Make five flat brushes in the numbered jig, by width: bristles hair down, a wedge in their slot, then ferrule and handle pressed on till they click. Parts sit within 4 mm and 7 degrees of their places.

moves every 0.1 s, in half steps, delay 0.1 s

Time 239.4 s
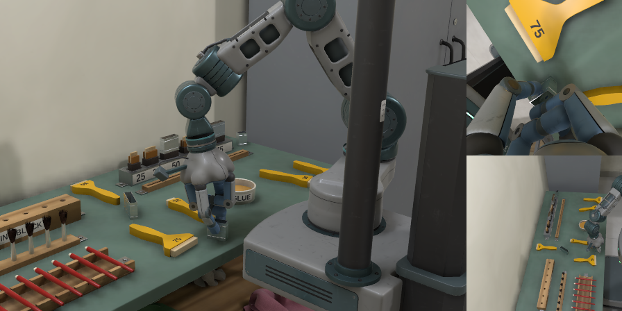C519 R494643566519598493533500594013t500481659i485500628m500514660r523500597e536532574

Rt500512494m500487493
hold
hold
R499478504499500501500
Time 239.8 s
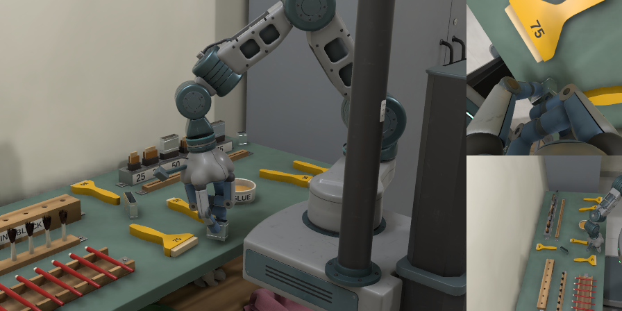C519 R494643565519598493533500594013t500483657i485500628m500515660r523500597e536532574

R496452510499496501500
R484434532500486503500
R471430556500478503500
R459436580500470503500
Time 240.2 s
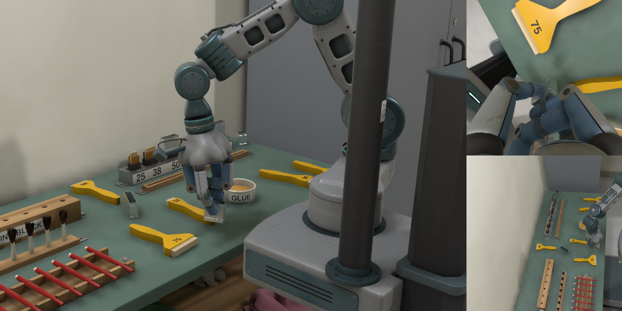C519 R491632570518598494527501596013t500484657i485500628m500515660r523500597e540529575

R451446596501464501500
R447456603503460503500
R447464606503460503500
R446472607503458503500
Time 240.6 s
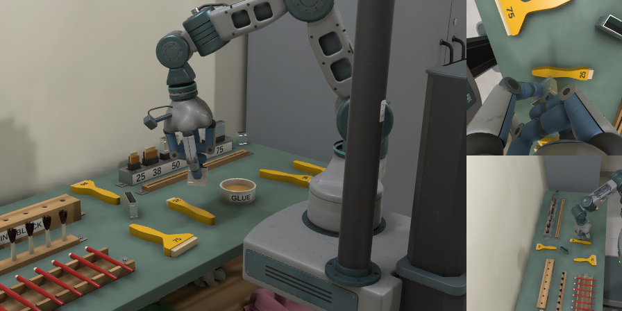C519 R481621591516599499500501600013t500484657i485500628m500515660r523500597e537529581

R444478609504458501500
R443482610504458501500
R443486610506458500500
R444490611507456501500
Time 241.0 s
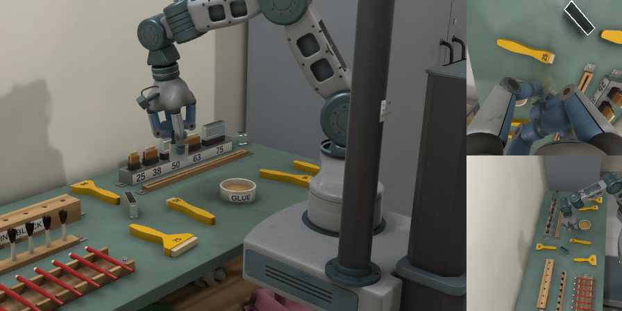C519 R469616614514599505470500596013t500484657i485500628m500515660r523500597e527531587

R441496611506456500500
R443500613507456499500
R443506610507458499500
R449514602507460499500
